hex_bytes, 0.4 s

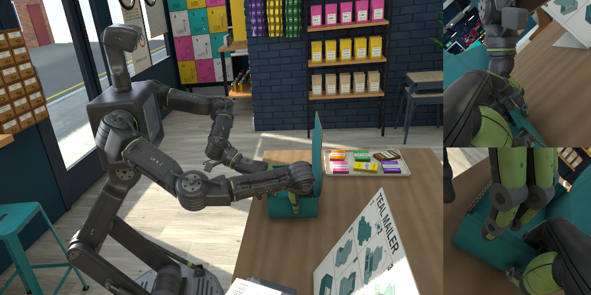R 163 670 975, 0 100 6, 18 -5 98, 4, tips 16 41 123, 21 59 126, 4 61 126, -12 62 121, -27 63 110. L 71 607 983, 36 91 -21, -78 42 46, 45, tips 15 -17 125, 21 -77 126, 4 -77 126, -12 -78 121, -27 -79 109. Base. Camera 1523, -5 40 92, 99 12 0

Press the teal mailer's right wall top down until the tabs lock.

800800800800800800FF97F47EF8097FF80D8018008008008008008008008008007BD8407FF88B8989329438007C77F980181A80080081A80180083680180182B800800800800
